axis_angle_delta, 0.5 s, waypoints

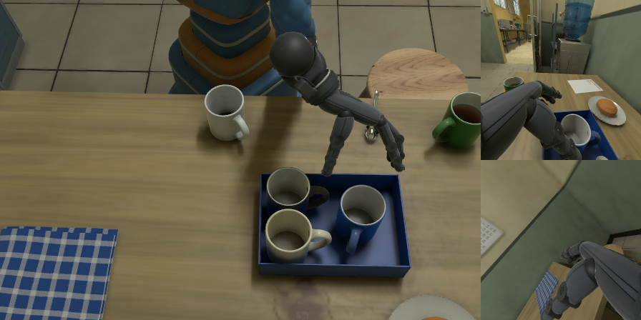R 514 -92 983, 18 98 -8, 98 -19 -11, 96, tips 17 -13 122, 29 106 124, 6 107 125, -18 107 121. L 247 659 906, 40 55 -73, 81 -59 0, 96, tips 17 13 122, 29 -106 124, 6 -107 125, -18 -107 121. Camera 652 868 1667, -30 -41 -86, -75 66 -5

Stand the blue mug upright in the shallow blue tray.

right position: 0.0 0.0 0.0; rotation: 0.32 -0.93 0.18 0.1
left position: -2.4 -3.3 5.8; rotation: -0.85 -0.05 0.53 0.2; gripper: 9.6; thumb: 0.0 0.0 0.0; index: 0.0 0.1 0.0; middle: 0.0 0.0 0.0; ring: 0.0 0.0 0.0
